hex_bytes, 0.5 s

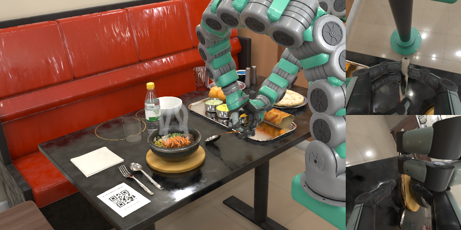R 193 619 1216, -67 36 -65, -52 -85 6, 30, tips 0 -24 145, 12 23 147, -12 23 147. L 231 594 1169, 40 89 -24, -68 11 -72, 11, tips 0 17 129, 12 -12 131, -12 -12 131. Camera 711, -3 41 91, 100 7 0

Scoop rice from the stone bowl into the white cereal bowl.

800800800800800800E3B80087580480078B80580078B805800800800800800800FFF800800800800800800800800800
